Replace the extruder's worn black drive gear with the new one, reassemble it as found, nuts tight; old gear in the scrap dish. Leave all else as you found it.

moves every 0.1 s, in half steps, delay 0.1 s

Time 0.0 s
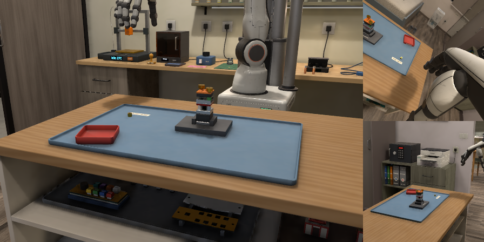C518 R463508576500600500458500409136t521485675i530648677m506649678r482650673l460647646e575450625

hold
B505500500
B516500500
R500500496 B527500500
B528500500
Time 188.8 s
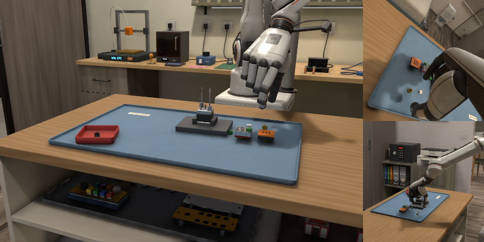C518 R558559476491599509451503413040t522522674i522605667m509562606r486557594l470556585e573452598

R492560497497472508500t500504491i502490494
R498552500497480506500t501505489i501490499
R500538504498488502500t502509492i501494499
R500520504t502511494i501495499
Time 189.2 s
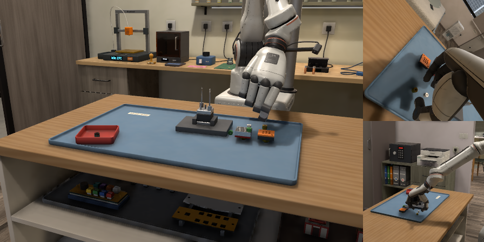C518 R556570475485599506467500406027t522530660i524594657m509562606r486557594l470556585e572453594

Rt501509499i500497500
R500498502498500500500t501506500
Rt501502500
Rt500502500
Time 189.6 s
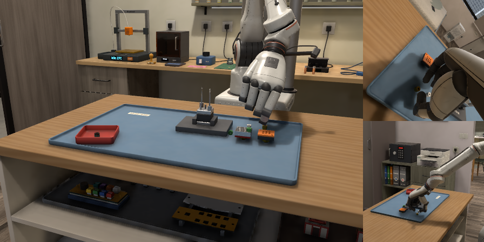C518 R556573475484599505469500405012t524542655i525589657m509562605r486557594l470556585e572454593

Rt500499500
Rt500501499i501497499m500500499r500500499l500500499
Rt500502500i500499500m499500500r499500500l501500500
Rl501500500
Rm500500501r500500501
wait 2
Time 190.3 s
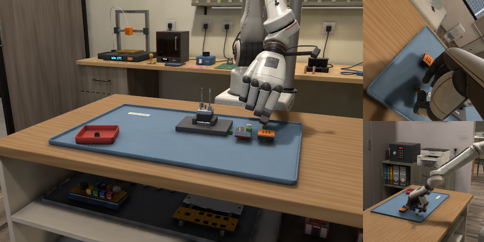C518 R556573475484599505469500405009t524544655i525588657m508562605r486557593l470556585e572454593

R500510502
R502522504
R502522504
R500514502
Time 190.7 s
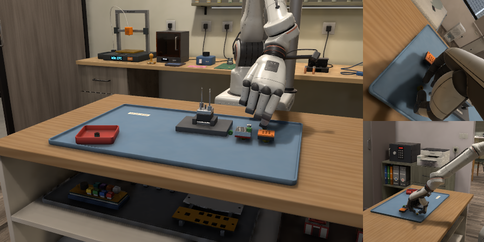C518 R557576475484599505469500405009t524545655i525589657m509562606r486557594l470556585e572454592

R498508502
R498506502
R498504502
Ri500501500
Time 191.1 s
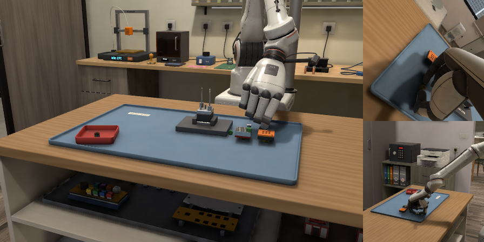C518 R557578475484599505469500405009t524545655i525588656m509561606r486557594l470556585e572454590

hold
hold
R500498502t500505500i500496501
R500496502
hold
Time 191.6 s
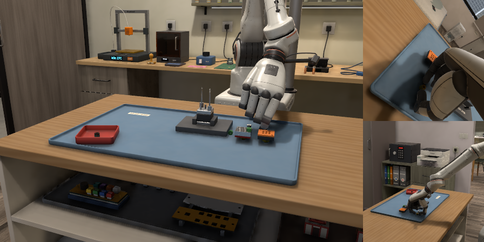C518 R557578475484599505469500405006t524547655i525587657m509562606r486557594l470556585e572454590

Rt500503500i501495500
Ri501495500
R498498502t500502500i501495500
Rt500499499i500499499
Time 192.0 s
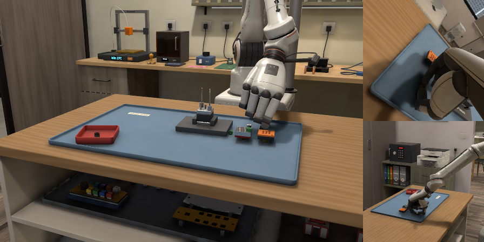C518 R557577475484599505469500405000t524551655i526583657m509562606r486557594l470556585e572454591

Rt500502498i500497498m500500498r500501498l500500499
Rt501506497i501494497m500499495r500500496l500500496
Rt501505498i501495498r500500496l501500496
Rt500503499i500497499m500500495r500500496l501501496
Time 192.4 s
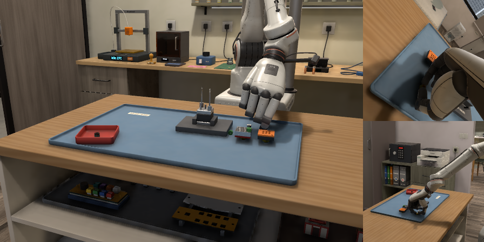C518 R557578475484599505469500405000t525551654i526581656m509561602r486557591l470556582e572454591

Rm500500495r500500496l501501496
Rr500500496
Rm500500496r500501496l500501497
hold
